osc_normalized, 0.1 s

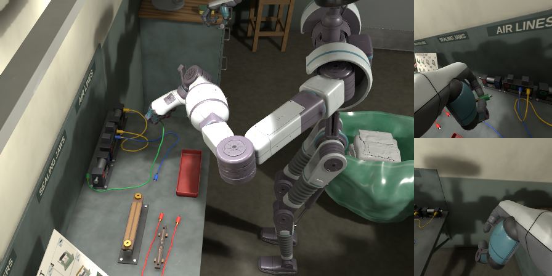R 518 -426 331, 11 43 -90, 97 -25 0, 11, tips 24 36 134, 26 81 135, 9 54 93. L 648 203 251, 24 -16 -96, -70 -71 -5, 0, tips 25 -44 133, 27 -71 135, 9 -55 79. Base. Camera 327 1558 1464, 7 -73 -68, -99 -14 5

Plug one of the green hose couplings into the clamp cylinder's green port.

[0.000, 0.000, 0.000, 0.000, 0.000, 0.000, 0.81, 0.000, 0.000, 0.000, 0.000, 0.000, 0.000, 0.000, 0.000, 0.000, -0.055, -0.128, 0.049, 0.020, 0.007, 0.024, 1.00, 0.000, 0.000, 0.000, 0.000, 0.000, 0.000, 0.000, 0.000, 0.000, 0.000, 0.000, 0.000]
